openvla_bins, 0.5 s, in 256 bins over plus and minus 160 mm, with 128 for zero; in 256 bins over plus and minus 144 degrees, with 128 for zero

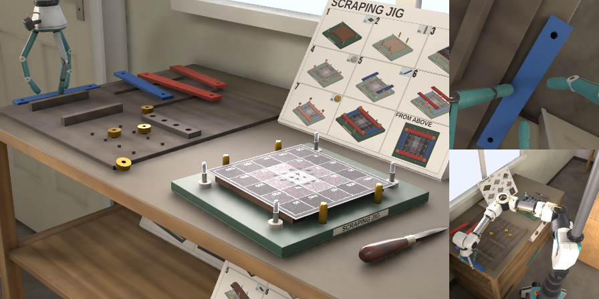R -416 -152 1762, 3 95 32, -65 -23 73, 60, tips 0 -24 200, 37 21 200, -37 22 199. Base. Camera 508, 0 -93 -36

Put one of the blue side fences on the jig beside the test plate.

128 128 128 128 128 128 86 128 128 127 128 128 128 128 128 128 128 128 128
